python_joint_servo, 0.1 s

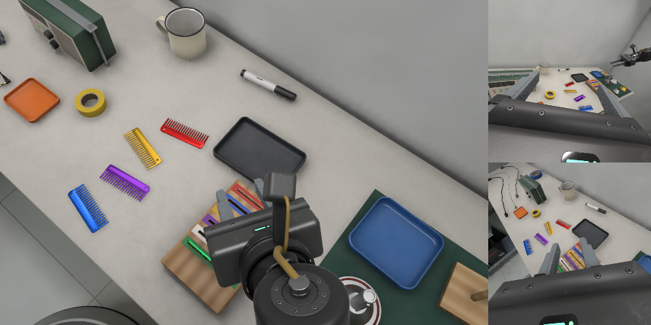R joints 45 127 -73 142 -3 3 -94, 342 -462 246, 75 30 -58, 40 -92 4, 38. L joints 39 43 -23 132 -47 -4 -96, 483 100 300, 37 -92 -11, -92 -38 6, 110. Torso joints 752. Camera 152 -479 700, 46 4 -89, 10 -99 1
right.servo_j([0.777, 2.225, -1.271, 2.480, -0.046, 0.046, -1.644])
right.gripper.move(0.038)
left.servo_j([0.677, 0.754, -0.396, 2.299, -0.828, -0.064, -1.678])
left.gripper.move(0.110)
torso.move(0.752)

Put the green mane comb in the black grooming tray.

right.servo_j([0.738, 2.185, -1.295, 2.454, -0.103, 0.126, -1.787])
right.gripper.move(0.030)
left.servo_j([0.677, 0.754, -0.397, 2.298, -0.828, -0.064, -1.678])
